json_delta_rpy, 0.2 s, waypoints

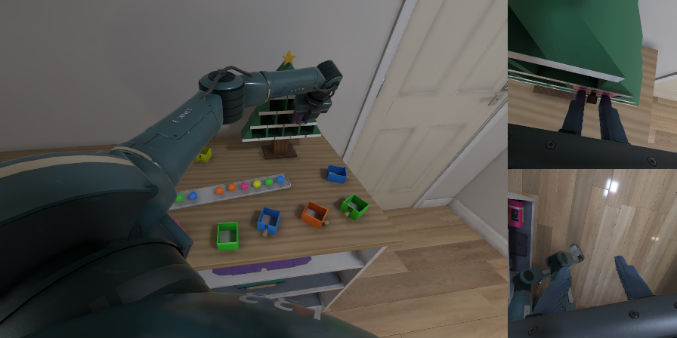R 248 -420 118, -1 0 -100, -26 -97 1, 60. L 695 341 173, 35 39 -85, 75 -66 0, 20. Base. Head 41 41. Camera 93 55 490, 57 50 -65, 66 -75 0

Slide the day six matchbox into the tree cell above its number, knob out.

{"right": {"position": {"x": 0.2, "y": 0.1, "z": 0.0}}, "left": {"position": {"x": -2.0, "y": -1.5, "z": 0.0}, "rotation": {"roll": 0.1, "pitch": -0.1, "yaw": 0.1}}, "base": {"forward": -0.1, "left": 0.1, "turn_left": 0.0}}
